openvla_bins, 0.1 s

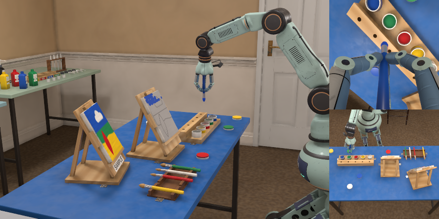R 197 -103 1943, 2 89 46, -11 46 -88, 6, tips 0 -11 145, 9 6 144, -9 6 145. Base. Camera 608, -1 -97 -25

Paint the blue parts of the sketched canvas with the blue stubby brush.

120 124 114 136 117 126 20 128 128 128 128 128 128 128 128 128 128 128 128
